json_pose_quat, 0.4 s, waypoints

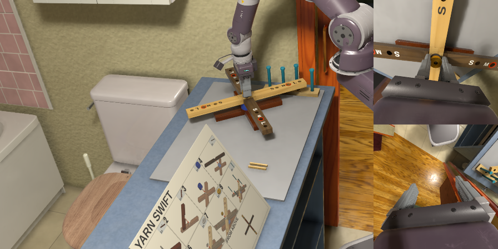R 318 -145 311, 0 0 -100, 0 100 0, 94. L 427 383 96, 0 0 -100, 99 -14 0, 27. Base. Camera -1062 898 1078, 81 -15 -57, -29 -94 -16
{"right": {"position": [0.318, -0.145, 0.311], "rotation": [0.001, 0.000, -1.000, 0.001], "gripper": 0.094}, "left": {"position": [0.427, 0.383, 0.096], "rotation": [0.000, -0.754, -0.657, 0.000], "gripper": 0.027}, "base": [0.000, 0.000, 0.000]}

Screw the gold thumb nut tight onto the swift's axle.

{"left": {"rotation": [0.000, -0.935, -0.354, -0.001], "gripper": 0.000}}
